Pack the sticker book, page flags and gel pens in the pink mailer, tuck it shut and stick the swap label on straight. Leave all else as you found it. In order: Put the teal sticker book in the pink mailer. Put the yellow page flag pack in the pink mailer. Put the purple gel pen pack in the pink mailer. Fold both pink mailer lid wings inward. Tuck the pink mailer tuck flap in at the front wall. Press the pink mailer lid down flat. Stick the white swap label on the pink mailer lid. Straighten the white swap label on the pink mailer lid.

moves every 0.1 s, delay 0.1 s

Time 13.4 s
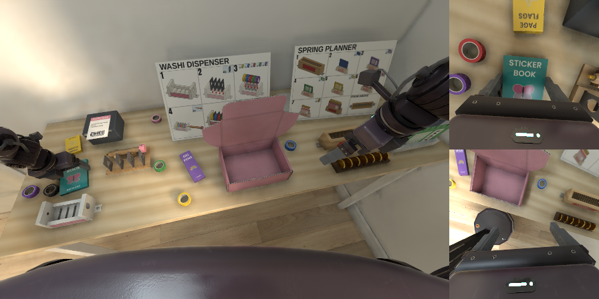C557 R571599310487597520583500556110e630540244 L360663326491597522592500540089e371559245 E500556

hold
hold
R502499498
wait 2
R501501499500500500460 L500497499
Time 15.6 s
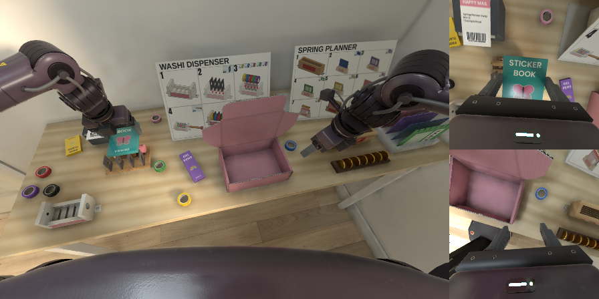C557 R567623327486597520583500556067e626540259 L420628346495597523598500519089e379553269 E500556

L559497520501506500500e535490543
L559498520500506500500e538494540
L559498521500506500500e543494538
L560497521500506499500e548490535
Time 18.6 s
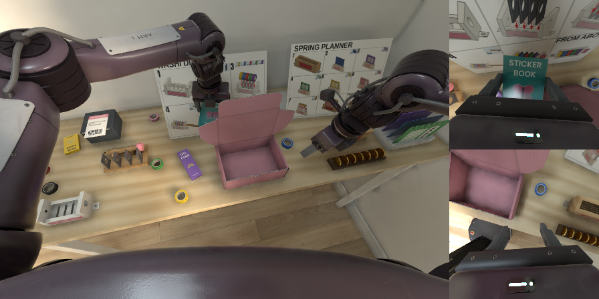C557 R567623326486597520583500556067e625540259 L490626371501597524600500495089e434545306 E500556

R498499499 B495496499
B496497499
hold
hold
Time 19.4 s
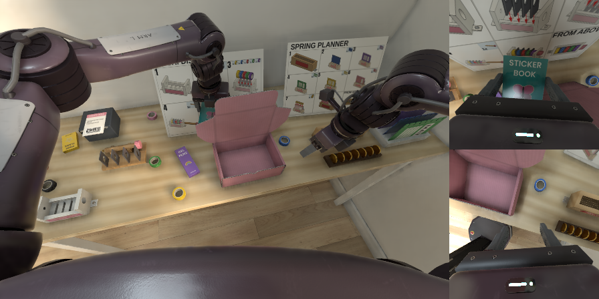C557 R566623326486597520583500556067e625540259 L490627371501597524600500495089e435545306 E500556

B498499500
B498499500
B498498500
B498498500
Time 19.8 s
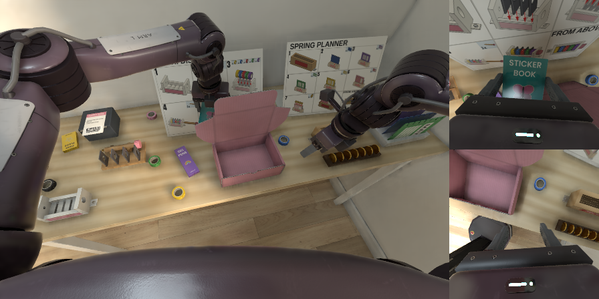C557 R567623326486597520583500556067e625540259 L490626371501597524600500495089e435545306 E500556

B497498499
B497498499
B497498500
B497498500
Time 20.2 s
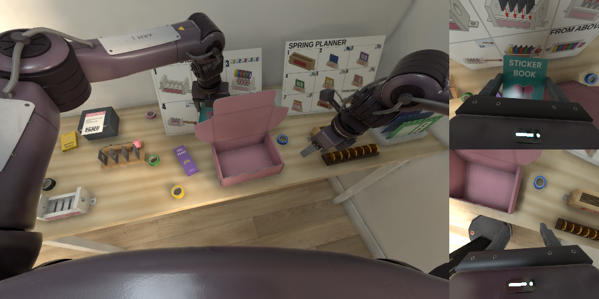C557 R567623326486597520583501556067e625540259 L490627371501597524600500495089e435545306 E500556

B497497499
B496497499
B496497500
B496497500
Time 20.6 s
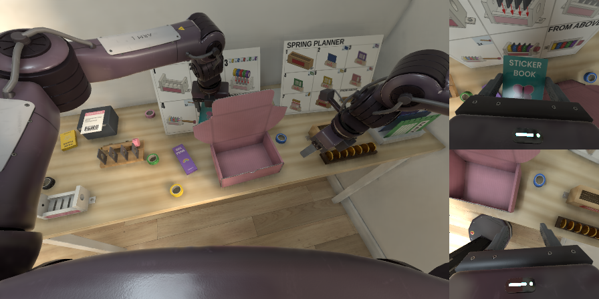C557 R567623326486597520583500556067e625540259 L490627371501597524600500495089e435545306 E500556

B496497499
B496497499
B496497499
B496497499
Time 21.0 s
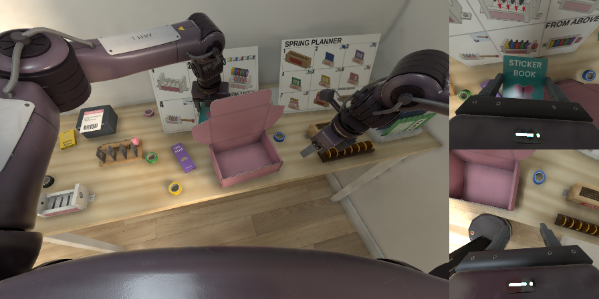C557 R567623326486597520583500556067e625540259 L490627371501597524600500495089e435545306 E500556

B496497499
B496497500
B495497500
R499499499 B495497499
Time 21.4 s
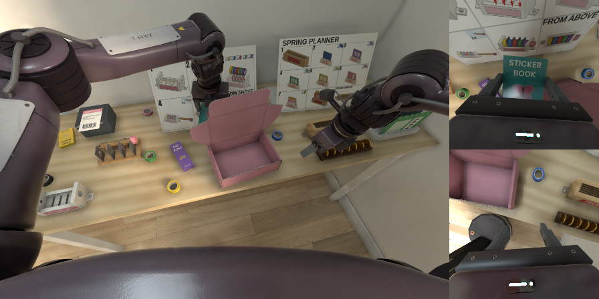C557 R567623326486597520583500556067e625540259 L490627371501597524600500495089e435545306 E500556

B496497499
B496497499
B496497499
B496497500
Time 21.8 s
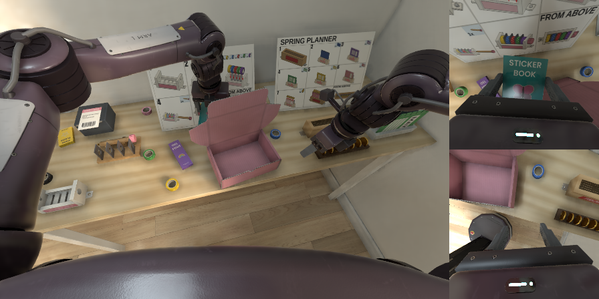C557 R567623327486597520583500556067e625540259 L490626371501597524600500495089e435545306 E500556

B496497500
B496497499
B497497499
B497497500
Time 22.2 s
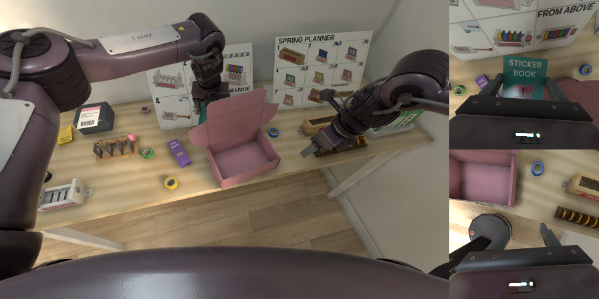C557 R567623326486597520583500556067e625540259 L490627371501597524600500495089e435545306 E500556

B497497500
B497498499
B497498499
B497498500
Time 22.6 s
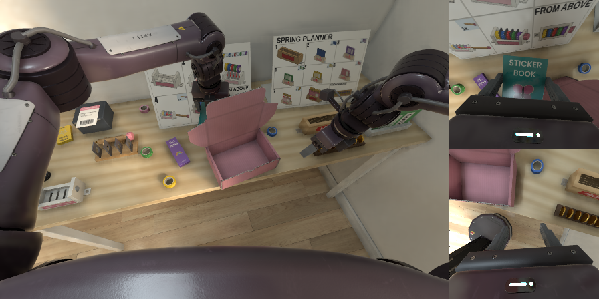C557 R567623326486597520583501556067e625540259 L490626371501597524600500495089e435545306 E500556

B497498500
hold
B498499500
hold
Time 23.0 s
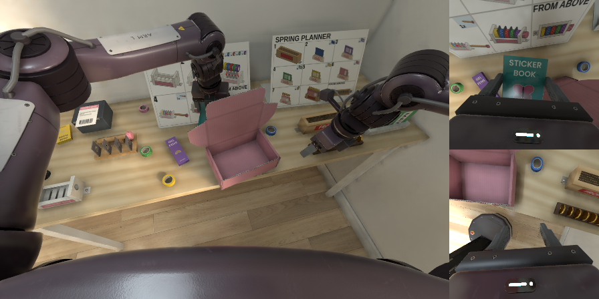C557 R567623327486597520583500556067e625540259 L490626371501597524600500495089e435545306 E500556

B499499500
B499499499
hold
hold
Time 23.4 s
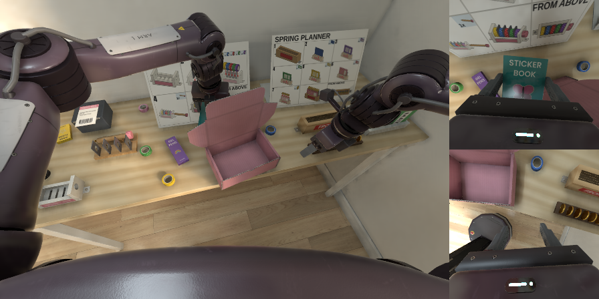C557 R567623326486597520583500556067e625540259 L490627371501597524600500495089e435545306 E500556

hold
B499499500
B498499500
B497498500
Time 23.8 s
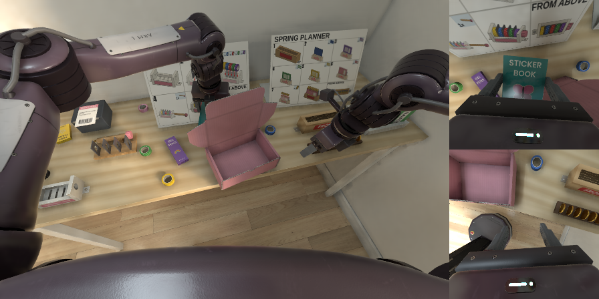C557 R567623326486597520583500556067e625540259 L490627371501597524600500495089e435545306 E500556

L500499498500501500500 B497497499
B496496499
B495496499
B493496499
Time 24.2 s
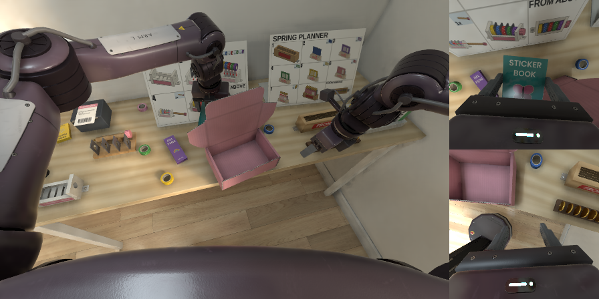C557 R567623326486597520583500556067e625540259 L490626371501597524600500494089e435545306 E500556

L498499498 B493495499
B493494499
B492494499
B492494499
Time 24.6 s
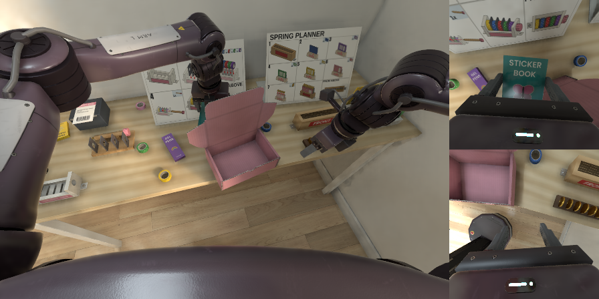C557 R567623326486597520583500556067e625540259 L490626371501597524600500494089e435545306 E500556

B492494499
B492494499
B492494499
B492494498
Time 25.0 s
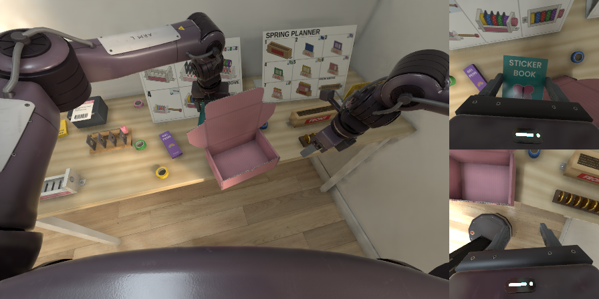C557 R567623326486597520583500556067e625540259 L490626371501597524600500494089e435545306 E500556

B493495498
B493496499
B494496500
B495496500
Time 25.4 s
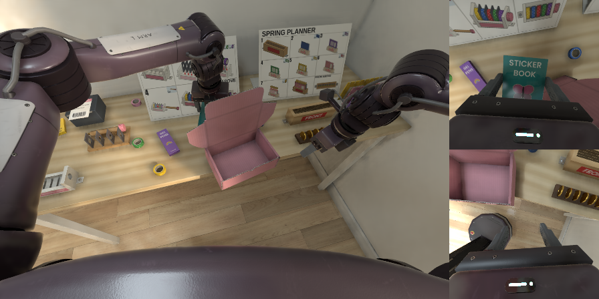C557 R566623327486597520583501556067e625540259 L490626371501597524600500494089e434545306 E500556

B496497499
B497497499
B498498500
hold
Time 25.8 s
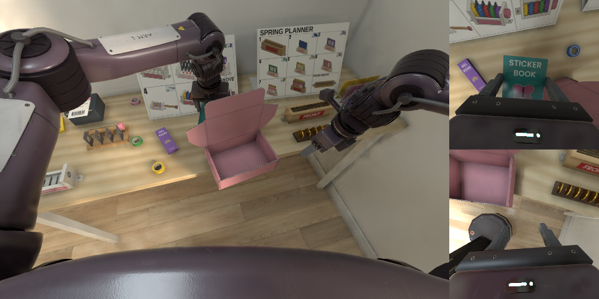C557 R567623327486597520583500556067e625540259 L490627371501597524600500494089e435545306 E500556

B499500500
B498499499
B497498499
B496497499
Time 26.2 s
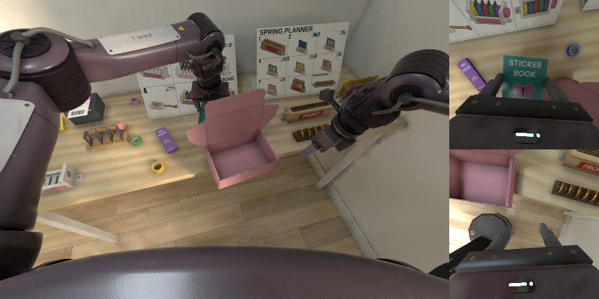C557 R567623326486597520583500556067e625540259 L490627371501597524600500494089e435545306 E500556

B495496499
B494495499
B493494499
B492494499
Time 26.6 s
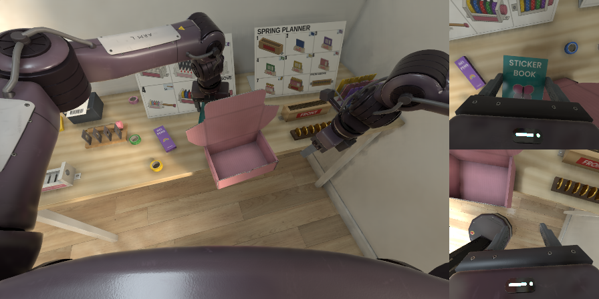C557 R567623326486597520583500556067e625540259 L490626371501597524600500494089e435545306 E500556

B492494499
B492495499
B492495499
B493495499
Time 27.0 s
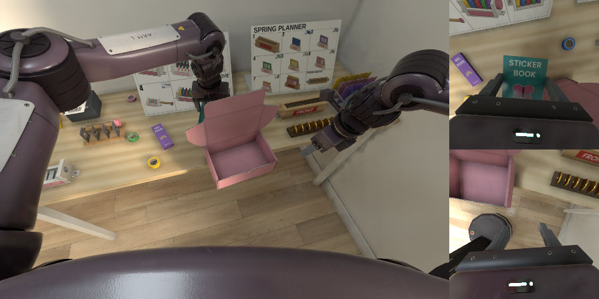C557 R567623326486597520583500556067e625540259 L490626371501597524600500494089e434545306 E500556

B494495499
B495496499
B496497499
B497497499
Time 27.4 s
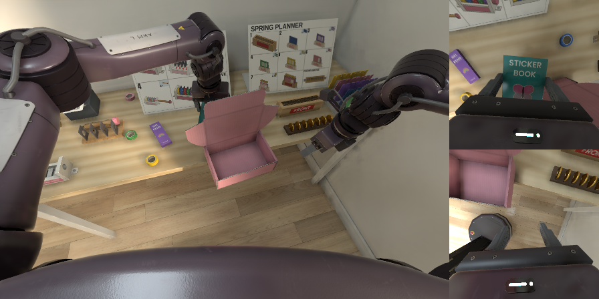C557 R567623327486597520583500556067e625540259 L490626371501597524600500494089e435545306 E500556

hold
hold
hold
hold
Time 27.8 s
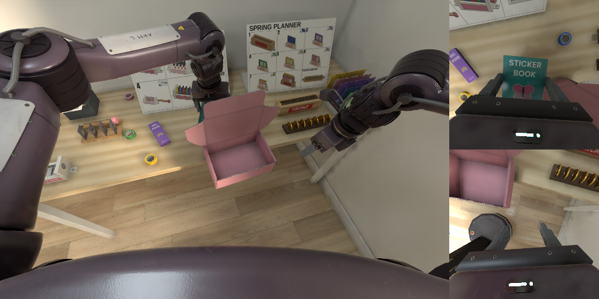C557 R566623327486597520583500556067e625540259 L490626371501597524600500494089e434545306 E500556

hold
hold
R491503505500502500489
R481509513500505500500
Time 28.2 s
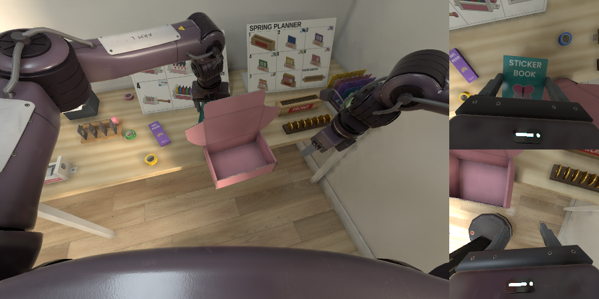C557 R567623326486597520583500556067e625540259 L490627371501597524600500494089e435545306 E500556

R470515522500509499500
R461519528500511499500
R457521530500512500500
R459521529501512500500e459502546
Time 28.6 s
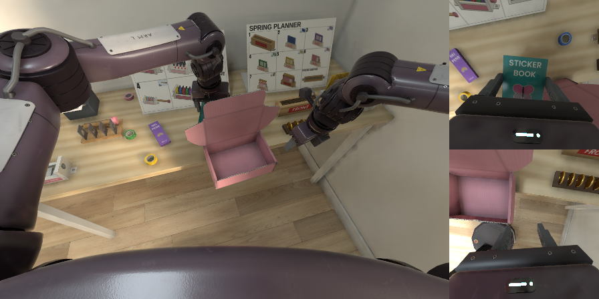C557 R554629336489597521589500546056e615537276 L490627371501597524600500494089e435545306 E500556

R467516522501509500500e465503534
R477510515501506500500
R488504507
hold
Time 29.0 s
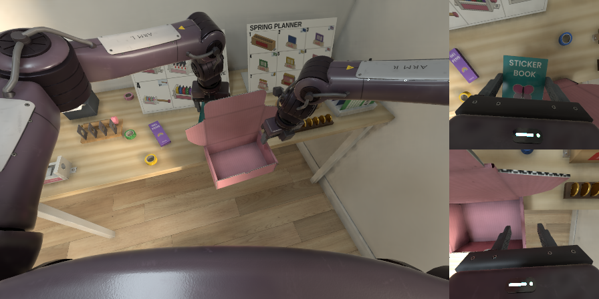C557 R540637346492597522594500533056e601538291 L490626371501597524600500494089e435545306 E500556

hold
hold
hold
R500511501500501500474
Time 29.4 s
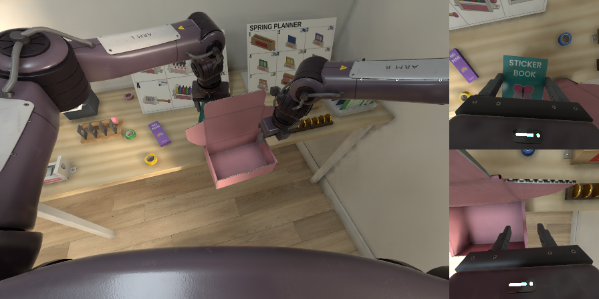C557 R539637347492597523595500533056e600539292 L490626371501597524600500494089e435545306 E500556

R500522501
R500526501
R499523501
R499520500e493508506
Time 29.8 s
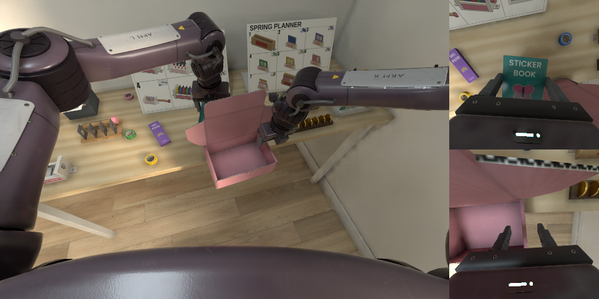C557 R540645348493597523595500532056e599543293 L490626371501597524600500494089e435545306 E500556

R499515500501500500460
R499509499500500500469
hold
hold
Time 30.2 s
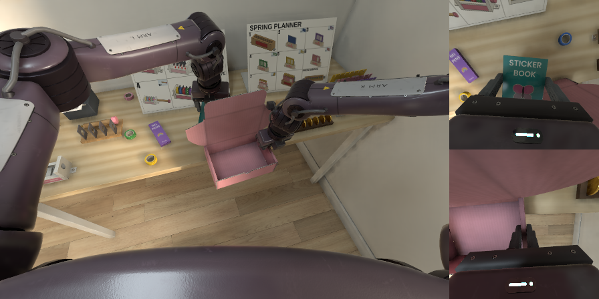C557 R539652348493597523595500532009e597546295 L490626371501597524600500494089e435545306 E500556

hold
L498490500
L497480501e504487499
L495472502e505477497
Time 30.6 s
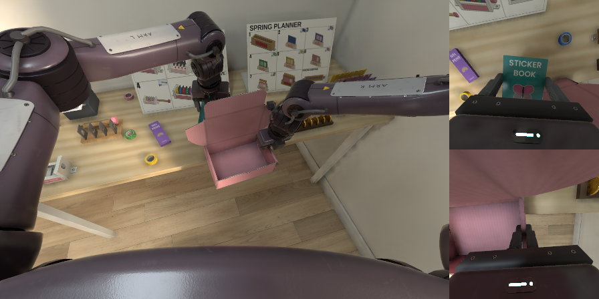C557 R539652348492597523595500532009e597546295 L490625371501597524600500494089e435544306 E500556

L493468502e505472495
L489463502e500474493
L484458501e497472491
L480453500e497468488
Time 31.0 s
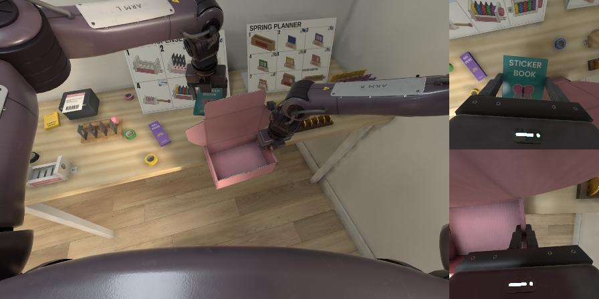C557 R539652348492597523595500532009e597546295 L487611373501597524600500494089e434533304 E500556

R499500500 L478451499e497467486
R495499506499500500500 L474457493e491469483
R490498513498501500500 L471466488e483476483
R486498518 L473478487e481487487
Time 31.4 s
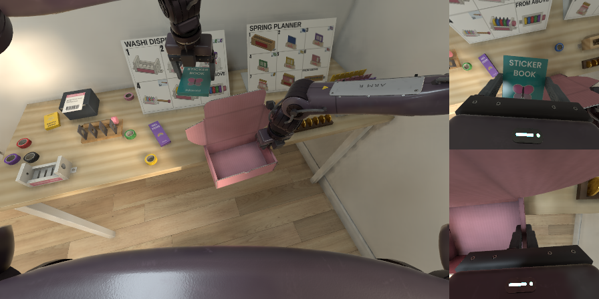C557 R539652350492597522595500532009e595546296 L477591372501597524600500494089e430518297 E500556

R483498522499501500500 L479489488e485494492
R480499525500501500500 L489496492
R478499529500502500500 L497498496
R478499531
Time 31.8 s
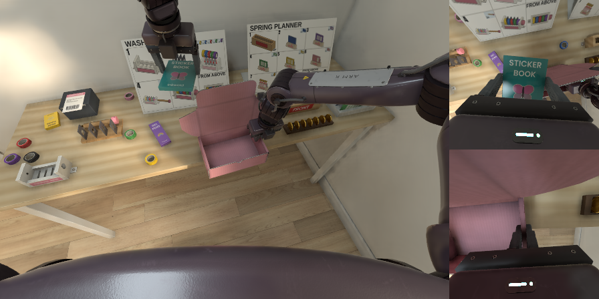C557 R532652359493598520595500530009e586548301 L469585368501597524600500494089e423514292 E500556

R478499531501501500500
R478499529501502500500
R479499528
R483499522501501500500
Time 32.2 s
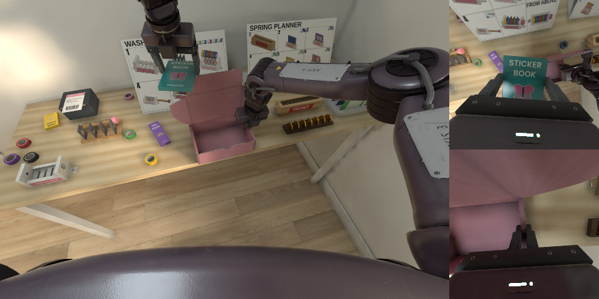C557 R522652373494598520596500528009e569552306 L469585367501597524600500494089e422514291 E500556

R488500516
R491500513501501500500
R492501510
R496501505501501500500
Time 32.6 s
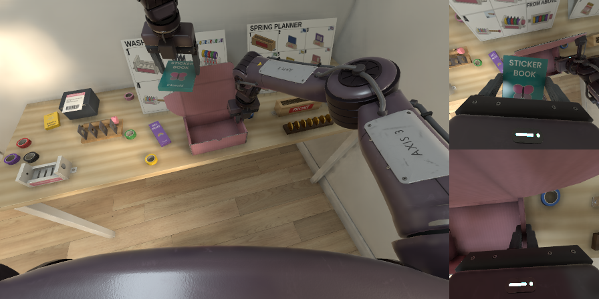C557 R516652382494598520596500527009e555556307 L469585367501597524600500494089e423513291 E500556

R499501501
hold
hold
hold
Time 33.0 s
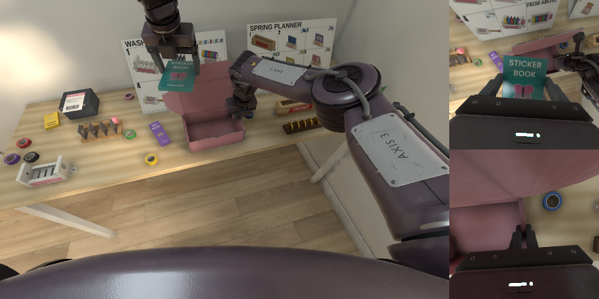C557 R514652384494598520597500526009e551558307 L469585367501597524600500494089e423514292 E500556

hold
L501499499
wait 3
R501499498500500500500
hold
hold
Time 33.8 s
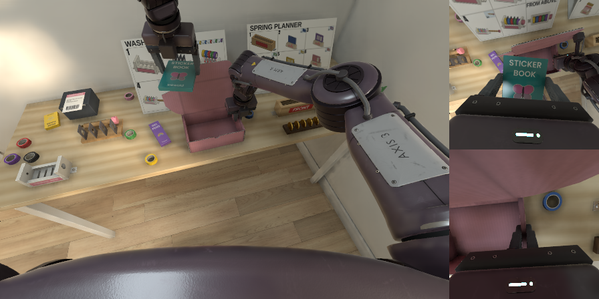C557 R514652384494598520597500526009e551558307 L469585367501597524600500494089e423514291 E500556

hold
R501499498500500500525
hold
hold
hold
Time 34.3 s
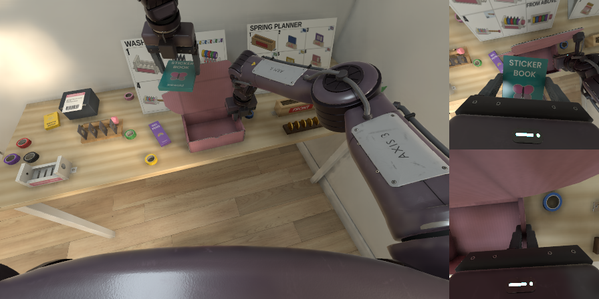C557 R514652384494598520597500526009e551558307 L469585367501597524600500494089e423513291 E500556

hold
hold
hold
R502493496
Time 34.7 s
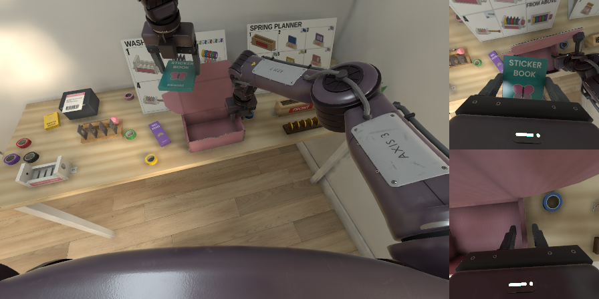C557 R514652384494598520597500526034e551558307 L469585367501597524600500494089e423513291 E500556

R503484494501500500533
R506471491 L505505497
R509460487 L510514494
R519464480502496501500 L516526493500499500500
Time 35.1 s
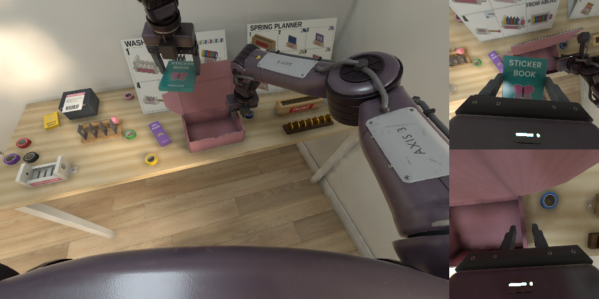C557 R515645382494598521597500526034e558552307 L470586367501597524600500494089e423514291 E500556

R530474474505491503500e563486489 L521535493
R538481471506488504500e569491481 L526542496
R541483469506487503500e567490472 L528547500501500500500
R540484467506488503500e559492468 L526549504
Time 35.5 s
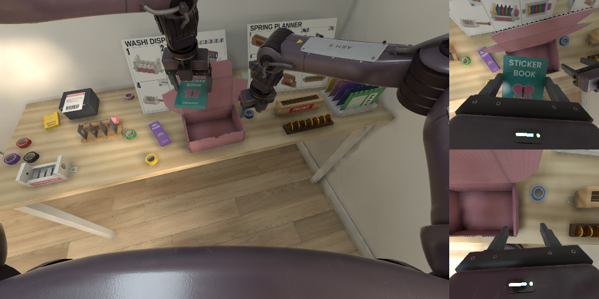C557 R527632373489596527593501537067e584544302 L478601365501597524600500495089e426520297 E500556

R537484468506489503500 L522547508
R530486473505490502500 L517540508
R522490480504492502500 L513529506
R513494487502495501500 L507517504
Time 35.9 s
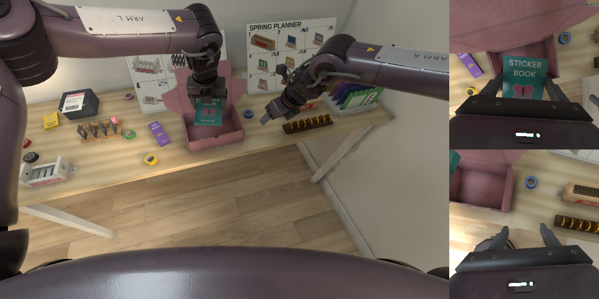C557 R542626360480592533585500552067e607541286 L488622369501597524600501495089e435532303 E500556

L501506501
R499499498
L498499499
hold
